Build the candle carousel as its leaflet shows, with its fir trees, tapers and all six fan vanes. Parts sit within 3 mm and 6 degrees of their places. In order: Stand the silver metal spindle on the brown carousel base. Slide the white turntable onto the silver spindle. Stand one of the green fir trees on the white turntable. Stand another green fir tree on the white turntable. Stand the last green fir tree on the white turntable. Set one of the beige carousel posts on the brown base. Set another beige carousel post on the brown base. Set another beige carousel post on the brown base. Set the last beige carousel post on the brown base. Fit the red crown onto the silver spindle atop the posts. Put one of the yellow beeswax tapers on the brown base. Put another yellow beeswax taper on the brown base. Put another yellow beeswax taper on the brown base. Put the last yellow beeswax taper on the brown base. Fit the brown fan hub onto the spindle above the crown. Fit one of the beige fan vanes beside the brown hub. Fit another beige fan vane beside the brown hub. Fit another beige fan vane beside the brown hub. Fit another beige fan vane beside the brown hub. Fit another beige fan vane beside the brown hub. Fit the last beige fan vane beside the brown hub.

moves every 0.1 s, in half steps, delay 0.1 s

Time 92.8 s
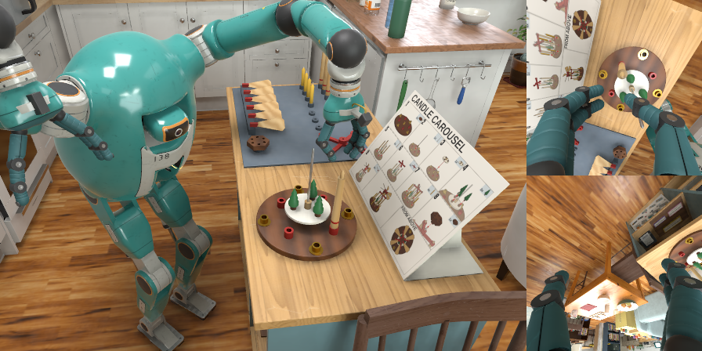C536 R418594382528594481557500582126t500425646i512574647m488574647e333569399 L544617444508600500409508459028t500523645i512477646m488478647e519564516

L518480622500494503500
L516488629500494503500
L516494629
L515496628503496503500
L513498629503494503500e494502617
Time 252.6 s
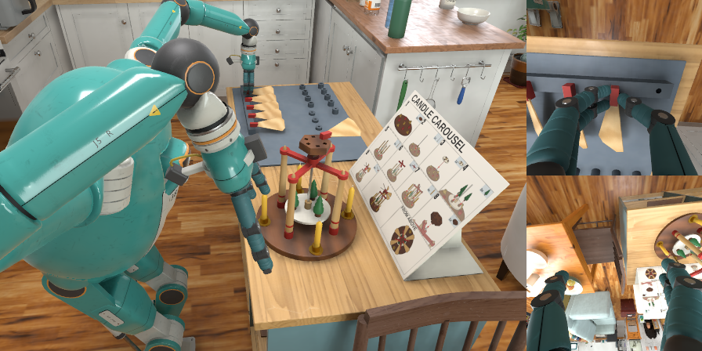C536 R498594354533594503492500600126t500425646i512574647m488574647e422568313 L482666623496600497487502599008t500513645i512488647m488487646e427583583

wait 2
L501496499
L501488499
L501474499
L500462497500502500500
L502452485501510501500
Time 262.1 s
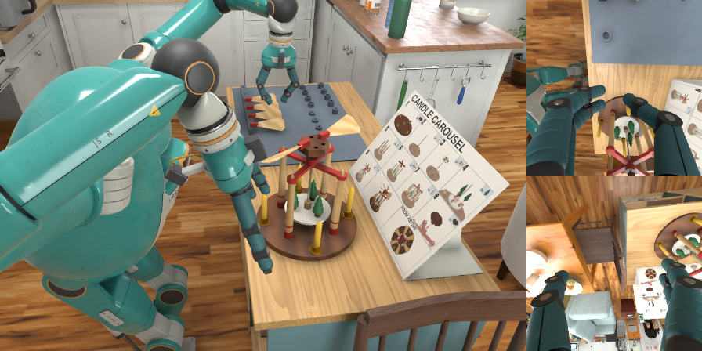C536 R498594354533594503492500600126t500425646i512574647m488574647e422568313 L506618508497600502598503520024t500521646i512480646m488480646e460568567

L473538621501452499500
L474540619501452501500
L476540621501450501500
L474540622503450500500
L473540621503450500500
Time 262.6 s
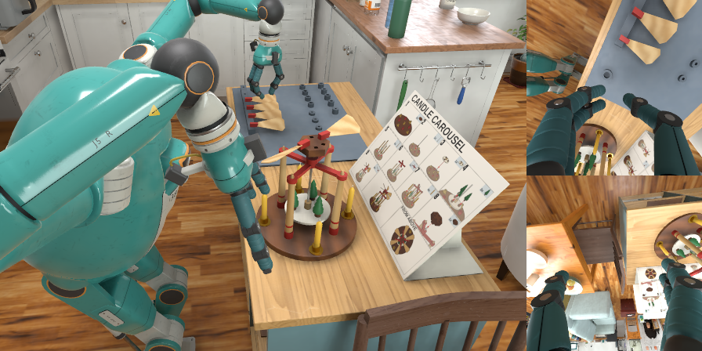C536 R498594354533594503492500600126t500425646i512574647m488574647e422568313 L498630544496600501575503566024t500521646i512480646m488480646e435575579

L476540621501450499500
L474540622501450499500
L473540621501450501500
L474542619501448501500
L476546618503448500500
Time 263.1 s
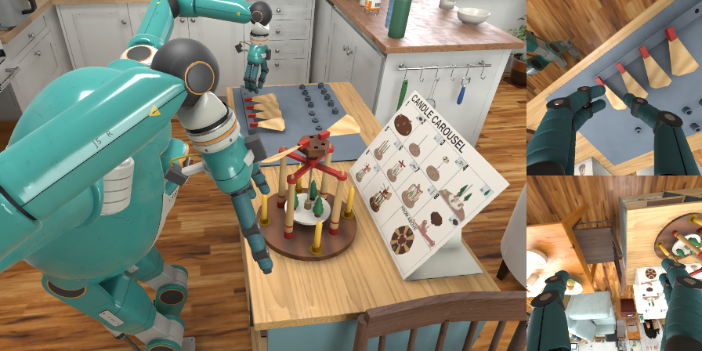C536 R498594354533594503492500600126t500425646i512574647m488574647e422568313 L491640574495600499541503591024t500521646i512480646m488480646e419577582

L477550617503448500500
L476554609503448500500
L480554590501452499500
L486548567501462499500
L491536541501476501500
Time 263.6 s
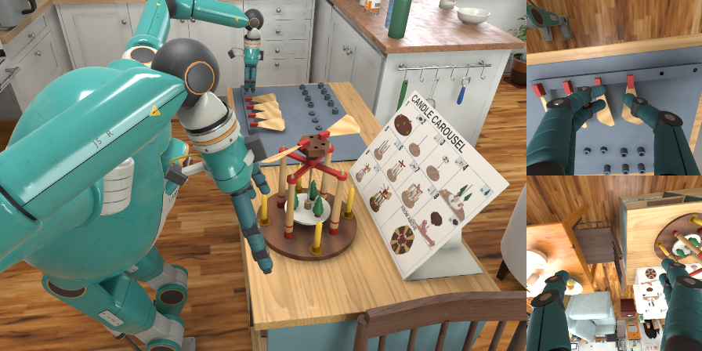C536 R498594354533594503492500600126t500425646i512574647m488574647e422568313 L485655604496600497492502600024t500521646i512480646m488480646e419579582

L496522520501488501500
L500510506
hold
L500500500
hold
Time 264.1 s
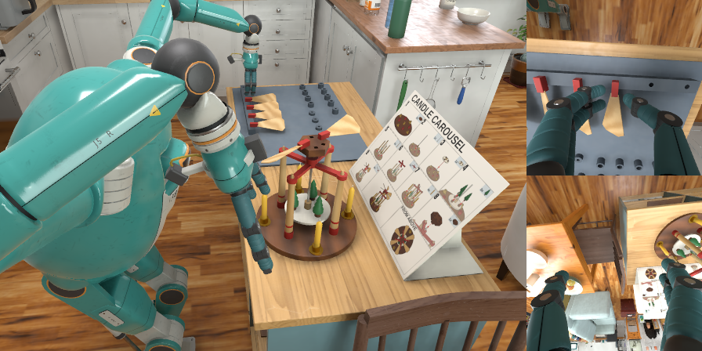C536 R498594354533594503492500600126t500425646i512574647m488574647e422568313 L484658606496600498486502599024t500521646i512480646m488480646e420579582

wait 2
L500504500
L500510500
L499516499
L499522499
L500524500
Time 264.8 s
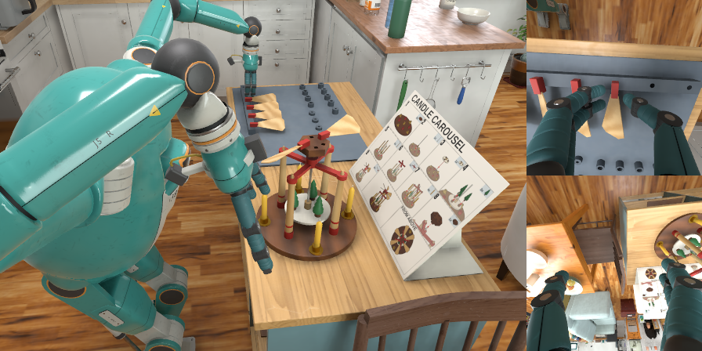C536 R498594354533594503492500600126t500425646i512574647m488574647e422568313 L484662606496600498486502599024t500521646i512480646m488480646e421579582

L500524500
L500518500500500497500
L500512500
hold
hold
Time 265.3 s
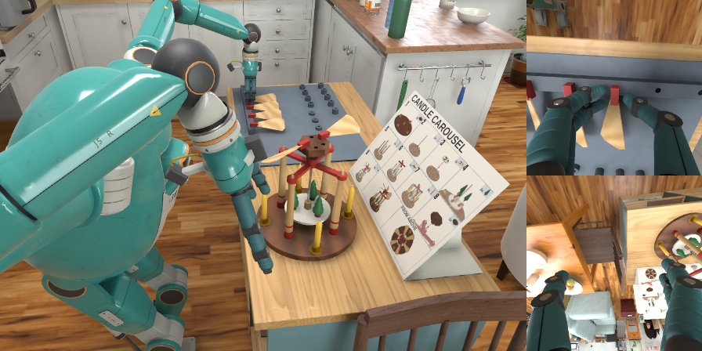C536 R498594354533594503492500600126t500425646i512574647m488574647e422568313 L484666606497600498486502599024t500521646i512480646m488480646e422580582

Lt500495500i500504500m500504500
Li500505500
Lt500494500m500504500
Lt500495500i500505500m500505500
Lt500495500i500505500
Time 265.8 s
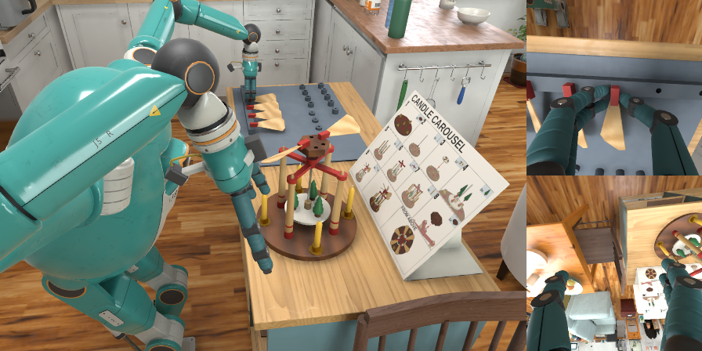C536 R498594354533594503492500600126t500425646i512574647m488574647e422568313 L484666606497600498487502599013t500515646i512485647m488485646e422580582

Lt500495500i500505500m500505500
Lt500500499i500502500m500502500
Lt500496498i500502499m500502499
Lt500492497i500504498m500504498
Lt500492497
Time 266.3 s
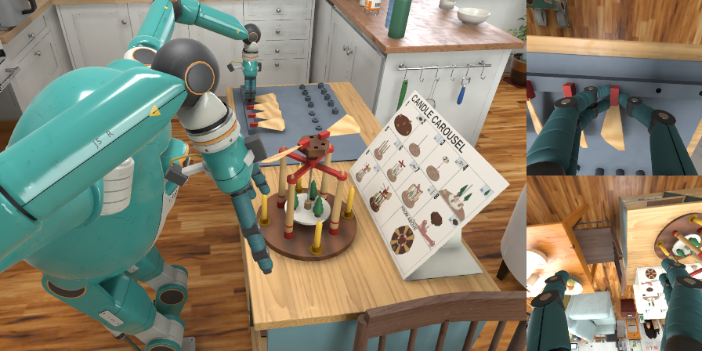C536 R498594354533594503492500600126t500425646i512574647m488574647e422568313 L484666606497600498487502599008t500513646i512487647m488487647e422580582

Li500505498m500505498
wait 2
L500494500
L500488500
L500474500
L500462497500502500500
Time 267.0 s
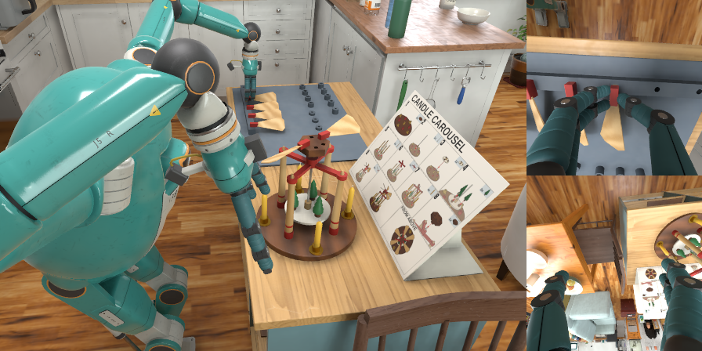C536 R498594354533594503492500600126t500425646i512574647m488574647e422568313 L485663606497600498487502599008t500512645i512487647m488487646e421579582

L502450485
L510438469500504500500
L518432445500506500500
L521430423499508501500
L526434405497510500500
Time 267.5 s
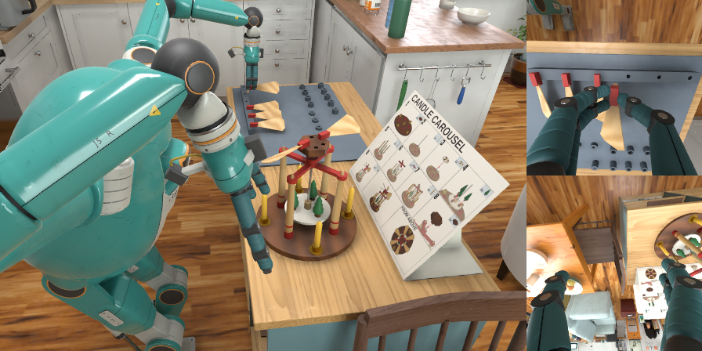C536 R498594354533594503492500600126t500425646i512574647m488574647e422568313 L488644592497600498492502600008t500512645i512487647m488487646e417577582

L531440395499512499500
L531444389499510499500
L533446388497510500500
L533450388497510500500
L534452387497510500500
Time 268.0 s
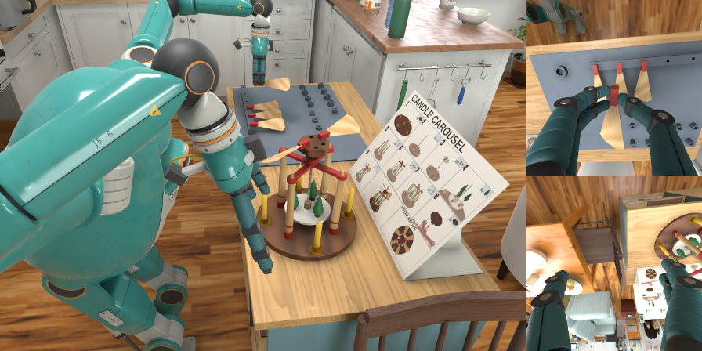C536 R498594354533594503492500600126t500425646i512574647m488574647e422568313 L496631565498600497501503600008t500512645i512487647m488487646e425576581

L533452385497510500500
L533454385499510499500e573490484
L533454385499510499500e579482476
L533452385497510500500e585478468
L533454385497510500500
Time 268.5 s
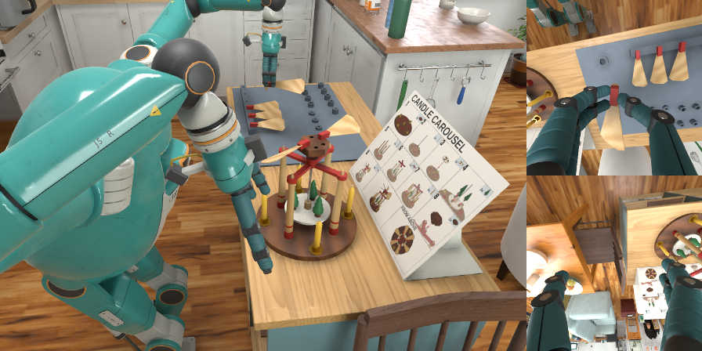C536 R498594354533594503492500600126t500425646i512574647m488574647e422568313 L506617531498600496512504599008t500512645i512487647m488487646e445573576

L534456387499510499500
L534456387499510499500
L534456384499508499500
L534458384499508499500
L534460384497510500500e572472419
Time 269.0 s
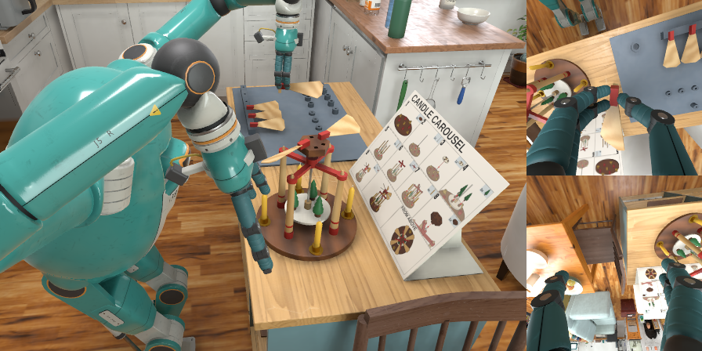C536 R498594354533594503492500600126t500425646i512574647m488574647e422568313 L515606502499600496519504598008t500512645i512487647m488487646e469568560

L537462384497510500500e567472411
L539466383499510499500e563474401
L540472381499510499500
L540480381497510497500
L540490381497510497500
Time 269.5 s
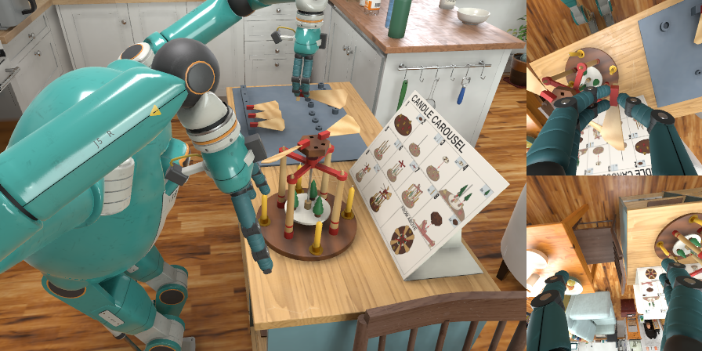C536 R498594354533594503492500600126t500425646i512574647m488574647e423568313 L526597467499600494530506595008t500512645i512487647m488487646e486561532

L540500384499510499500
L537514392499510499500
L533524406497508497500
L524530432497506497500
L516528458
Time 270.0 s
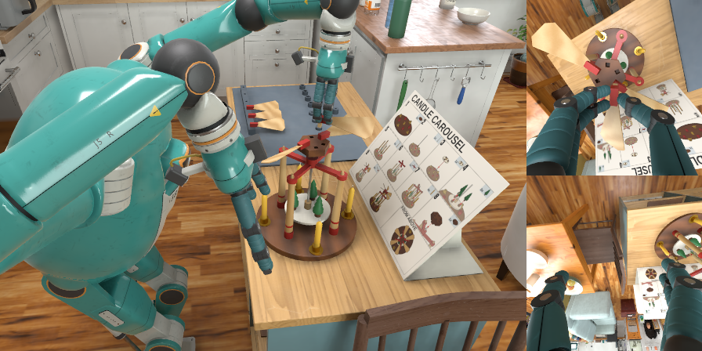C536 R498594354533594503492500600126t500425646i512574647m488574647e423569313 L534601443499600494536506593008t500512645i512487647m488487646e493563505

L508520482499502499500
L503512494
hold
hold
hold
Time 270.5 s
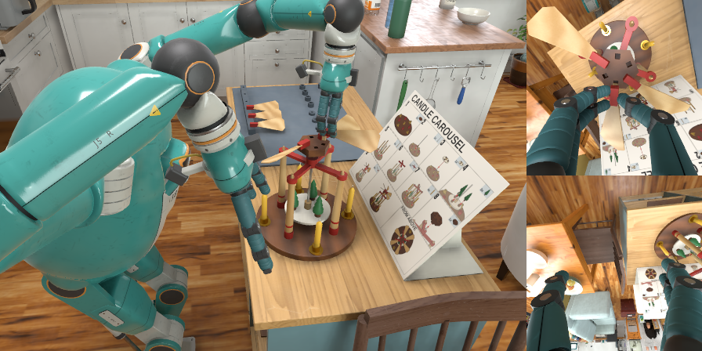C536 R498594354533594503492500600126t500425646i512574647m488574647e422568313 L535604441499600493537507593008t500512645i512487647m488487646e493565503

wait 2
L500502500
L500504500501500499500
L499506501504500499500
L497506500504500499500
L499508499
L499510499501500499500
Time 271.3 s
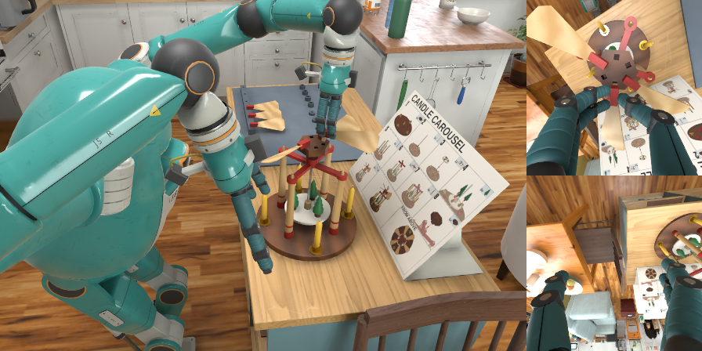C536 R498594354533594503492500600126t500425646i512574647m488574647e422568313 L535606441500600495537504593008t500512645i512487647m488487646e493565503

L500512500
L500510500
L500510500
L500510500
L500510500
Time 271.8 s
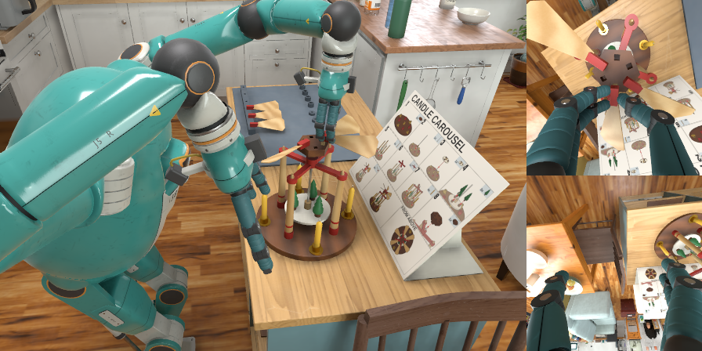C536 R498594354533594503492500600126t500425646i512574647m488574647e422568313 L535608441501600496537504593008t500512645i512487647m488487646e494566504

L500510500
L500508503499500501500
L500506503
L500504500499500501500
hold
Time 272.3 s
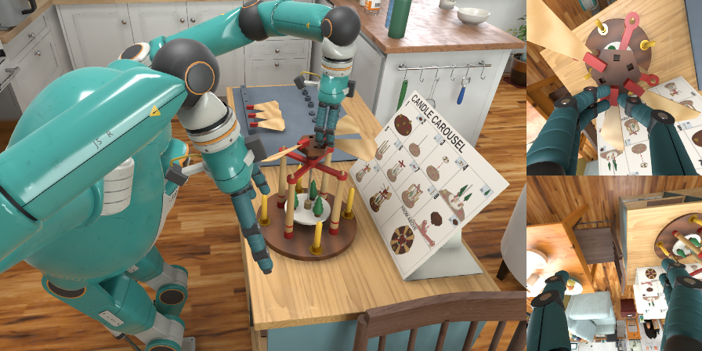C536 R498594354533594503492500600126t500425646i512574647m488574647e422568313 L535611441500600495537505593008t500512645i512487647m488487646e494567505

hold
hold
Lt500496499i500504499m500504499
Lt500499500i500501500m500501500
Lt500501500i500499500m500499500
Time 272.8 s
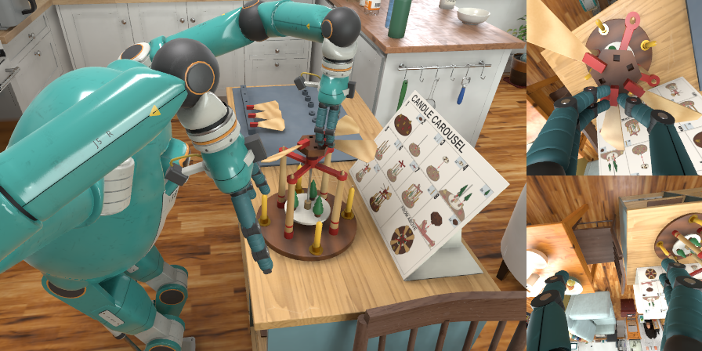C536 R498594354533594503492500600126t500425646i512574647m488574647e422568313 L535611441500600495537505593008t500513646i512487647m488487647e494568505

Lt500502500i500498500m500498500
Li500498500
hold
Lt500501500
hold
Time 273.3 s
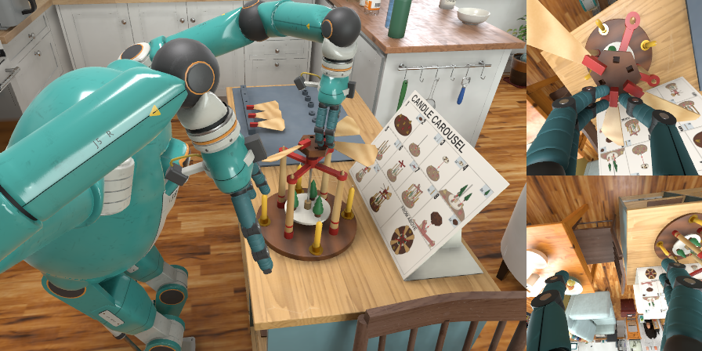C536 R498594354533594503492500600126t500425646i512574647m488574647e422568313 L535611441500600495537505593013t500515646i512485647m488485647e494568505

hold
L500494500
L500486503
L497476511500498500500
L491470525500496500500t500504500i500497500m500497500
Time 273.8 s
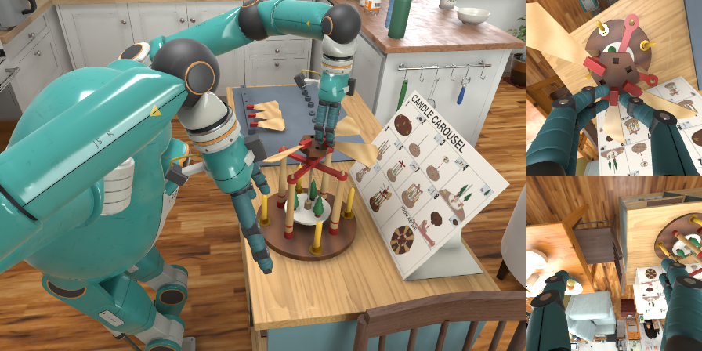C536 R498594354533594503492500600126t500425646i512574647m488574647e422569313 L535608442500600495537505593014t500516646i512485647m488485647e494566505

L483470549500494500500t500505500i500495500m500495500
L476476574501492501500
L469490596501490501500
L465506609501488501500
L463520613501488501500
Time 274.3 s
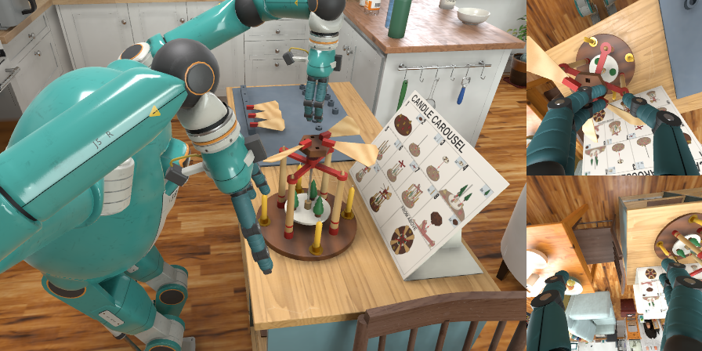C536 R498594354533594503492500600126t500425646i512574647m488574647e422568313 L528604463500600495529504596023t500521646i512480647m488480647e489564527

L463528613501490501500
L465534612501490504500
L465536612501490504500e442516597
L465538612501490501500
L465538609501490501500
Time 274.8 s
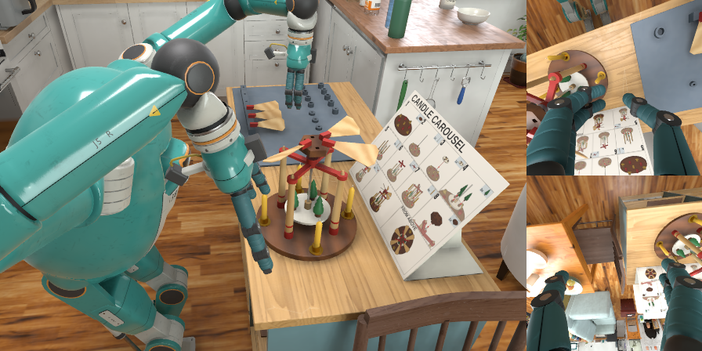C536 R498594354534594503492500600126t500425646i512574647m488574647e422568313 L518613494500600496519504598023t500521646i512480647m488480647e474568555

L465542609503490503500
L466540610501490501500
L466540610501490501500
L465540609501490501500
L465542609501490501500
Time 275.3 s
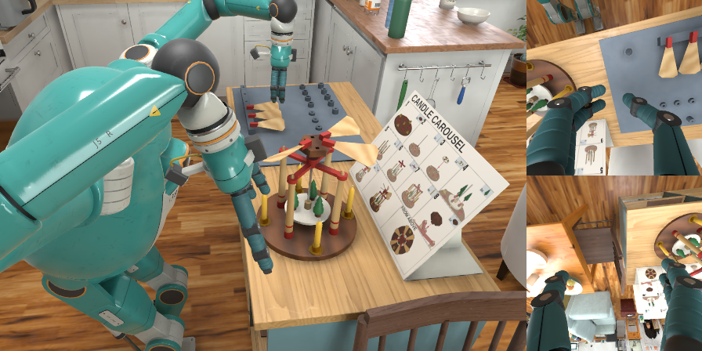C536 R498594354533594503492500600126t500425646i512574647m488574647e422568313 L507625527499600497509503600023t500521646i512480647m488480647e453575574

L466542610501490501500
L466542610501490501500
L466542610501490501500
L466544608501490501500
L466544608501490501500
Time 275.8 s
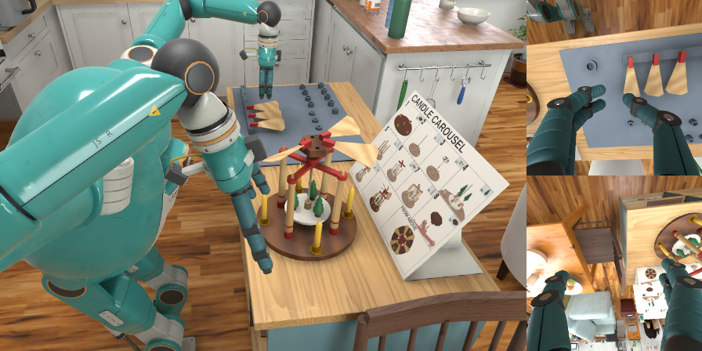C536 R498594354533594503492500600126t500425646i512574647m488574647e422568313 L498636554498600497500503600023t500521646i512480647m488480647e430577581

L466546608501490501500
L468550606501488501500
L468556601501488501500
L469558594501490501500
L477554576503492500500
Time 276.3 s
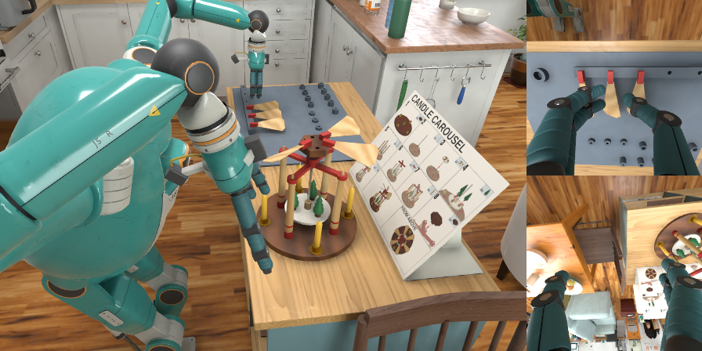C536 R498594354533594503492500600126t500425646i512574647m488574647e422568313 L489650582496600497490503599023t500521646i512480647m488480647e419577582

L482548555503492500500
L489536532
L495522515
hold
hold
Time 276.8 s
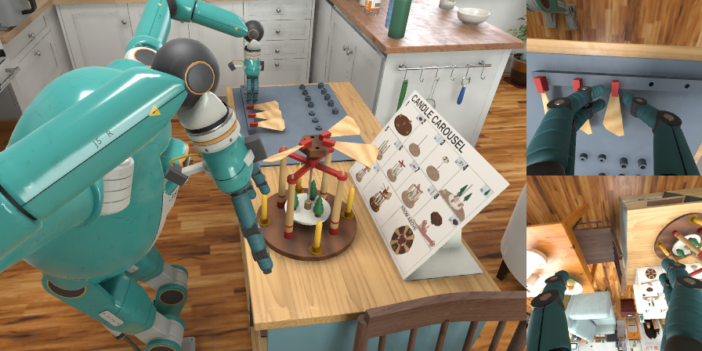C536 R498594354533594503492500600126t500425646i512574647m488574647e422568313 L487658590496600498487502599023t500521646i512480647m488480647e419578582

hold
hold
L500500500
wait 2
L500504500
L500510500
L500518500499498501500
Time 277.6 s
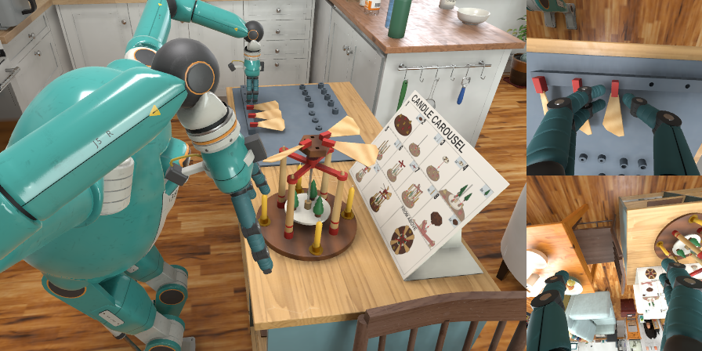C536 R498594354533594503492500600126t500425646i512574647m488574647e422568313 L487659590496600498487501599023t500521646i512480647m488480647e419578582

L497522500
L497524500
L500524500
L500518500
L500512500
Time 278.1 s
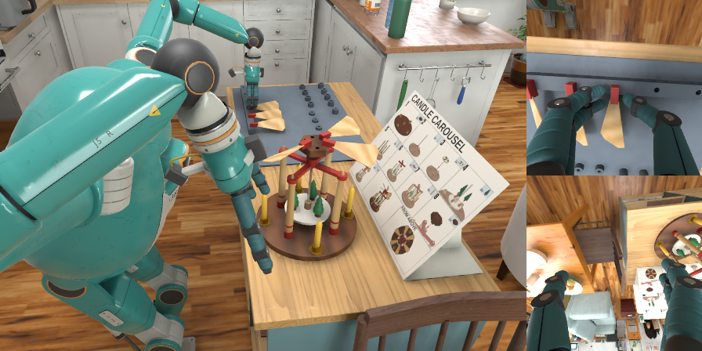C536 R498594354533594503492500600126t500425646i512574647m488574647e422568313 L487665590496600497486502599023t500521646i512480647m488480647e421579582

hold
hold
Lt500494500i500505500m500505500
Li500506500
Lt500494500i500506500m500505500
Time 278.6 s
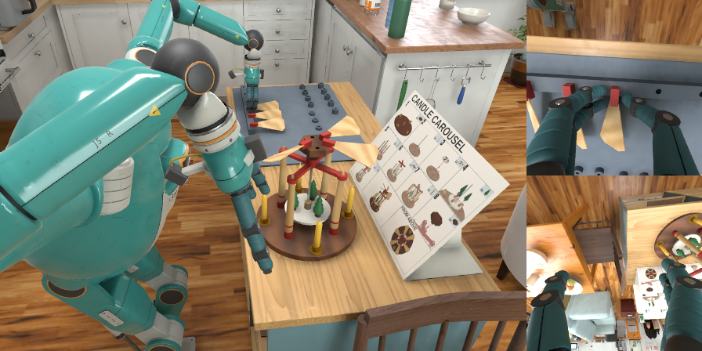C536 R498594354533594503492500600126t500425646i512574647m488574647e422568313 L487666590496600497486502599014t500516646i512484647m488484647e421579582

Lt500493500i500506500m500506500
Lt500494500i500506500m500506500
Lt500499499i500503499m500506499
Lt500495497i500503498m500503498
Lt500491496i500505498m500504498
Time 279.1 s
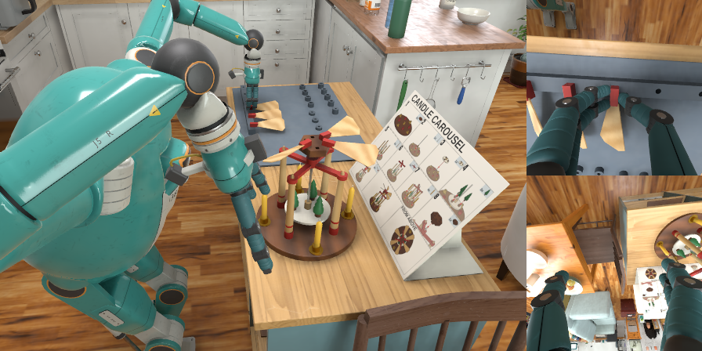C536 R498594354533594503492500600126t500425646i512574647m488574647e422568313 L487666590496600497486502599009t500514646i512488647m488488647e421579582

Lt500490496i500505498
Lm500505498
Lt500492497i500506498
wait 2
L500494500
L500486500
L501474499
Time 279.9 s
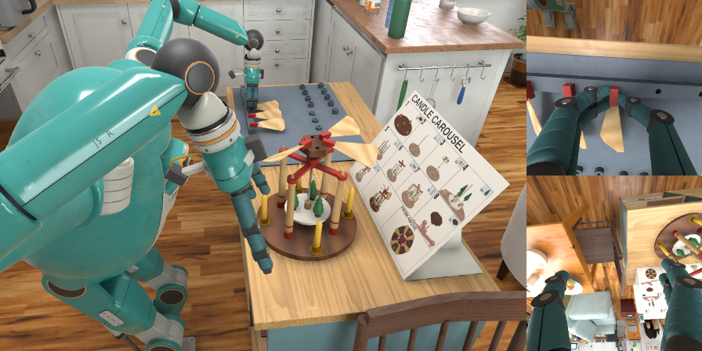C536 R498594354533594503492500600126t500425646i512574647m488574647e422568313 L487665590496600497486502599008t500512646i512487647m488487647e420579582

L502462496500504500500
L502450487500514500500
L507440475500528500500
L510438452500546500500
L515440431497562500500
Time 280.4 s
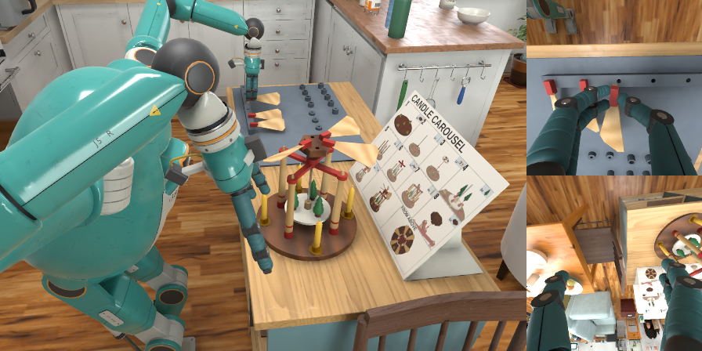C536 R498594354533594503492500600126t500425646i512574647m488574647e422568313 L488651584496600499507502600008t500512646i512487647m488487647e418576581

L520444413497570500500
L524448402499576501500
L524454396499578501500
L525456392497578500500
L526458389497578500500
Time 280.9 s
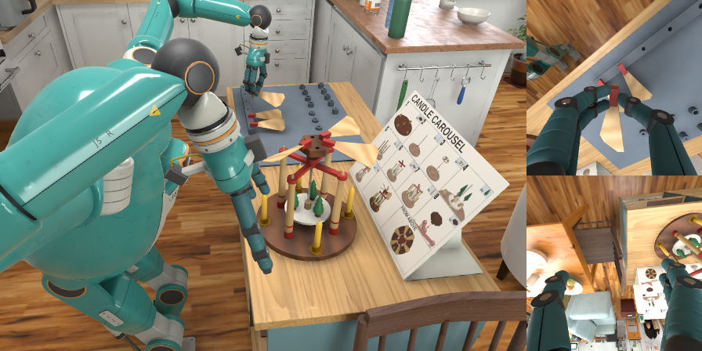C536 R498594354533594503492500600126t500425646i512574647m488574647e422568313 L494637558495600501570503571008t500512646i512487647m488487647e426577581

L526460389497576500500e574502489
L527460388499576501500
L527458388499578501500
L526460386499578501500
L526460386499576501500
